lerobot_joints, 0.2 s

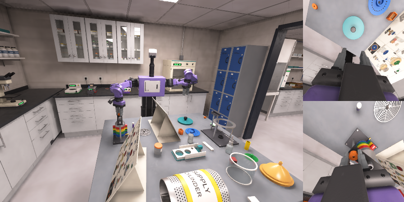R joints 85 43 107 60 -57 -125 -86, 626 -362 187, 0 0 -100, 57 82 0, 27. L joints 117 66 86 107 -22 -136 125, 449 299 312, -1 0 -100, 50 -87 0, 44. Torso joints 819. Base. Camera 1646 -266 646, -93 16 -32, 16 99 4
{"right_j1.pos": 84.9, "right_j2.pos": 43.1, "right_j3.pos": 107.2, "right_j4.pos": 60.4, "right_j5.pos": -56.7, "right_j6.pos": -124.6, "right_j7.pos": -85.6, "right_grip.pos": 29, "left_j1.pos": 116.5, "left_j2.pos": 66.0, "left_j3.pos": 86.5, "left_j4.pos": 107.5, "left_j5.pos": -22.0, "left_j6.pos": -135.7, "left_j7.pos": 124.5, "left_grip.pos": 47, "t1.pos": 819.4, "forward.pos": 0.0, "left.pos": 0.0, "turn_left.pos": 0.0}

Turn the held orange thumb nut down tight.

{"right_j1.pos": 87.5, "right_j2.pos": 43.5, "right_j3.pos": 102.3, "right_j4.pos": 60.4, "right_j5.pos": -54.9, "right_j6.pos": -122.0, "right_j7.pos": -50.8, "right_grip.pos": 24, "left_j1.pos": 116.4, "left_j2.pos": 66.1, "left_j3.pos": 86.5, "left_j4.pos": 107.5, "left_j5.pos": -22.0, "left_j6.pos": -135.6, "left_j7.pos": 124.4, "left_grip.pos": 47, "t1.pos": 819.7, "forward.pos": 0.0, "left.pos": 0.0, "turn_left.pos": 0.0}
